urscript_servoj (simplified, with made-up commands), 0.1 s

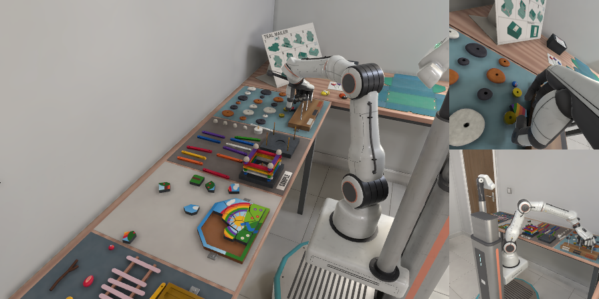R joints 43 14 96 -54 57 60, 467 -504 18, 6 -4 -100, -10 -99 4, 23, tips 24 36 155, 24 97 156, 9 62 106, -14 57 94, -30 56 84. Torso joints 255. Camera 88 960 787, 38 -73 -57, -89 -46 -1
servoj([0.7517, 0.2478, 1.6729, -0.9413, 0.9867, 1.0409])
rq_move(213)
set_thumb([0.024, 0.036, 0.155])
set_index([0.024, 0.097, 0.156])
set_middle([0.009, 0.062, 0.106])
set_ring([-0.014, 0.057, 0.094])
set_little([-0.030, 0.056, 0.084])
set_torso([0.255])

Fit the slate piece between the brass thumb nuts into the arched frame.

servoj([0.7586, 0.2377, 1.6803, -0.9129, 0.9548, 0.9968])
rq_move(207)
set_thumb([0.024, 0.034, 0.155])
set_index([0.023, 0.099, 0.156])
set_middle([0.009, 0.062, 0.105])
set_little([-0.030, 0.055, 0.084])
